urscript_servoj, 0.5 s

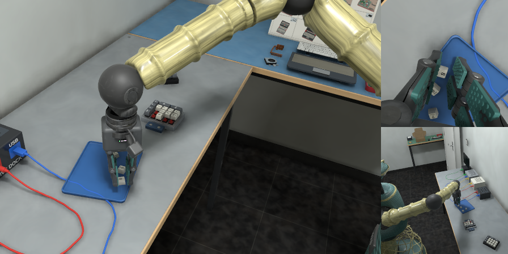R joints 116 15 63 94 -64 -71 -64, 734 90 50, 0 0 -100, 74 68 0, 20. Torso joints 485. Camera 339 600 670, 34 -73 -60, -87 -48 10
servoj([2.0279, 0.2636, 1.1066, 1.6405, -1.1255, -1.2353, -1.1188])
rq_move(210)
set_torso([0.485])

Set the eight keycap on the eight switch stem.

servoj([2.0181, 0.2627, 1.0914, 1.6472, -1.1356, -1.2104, -1.1054])
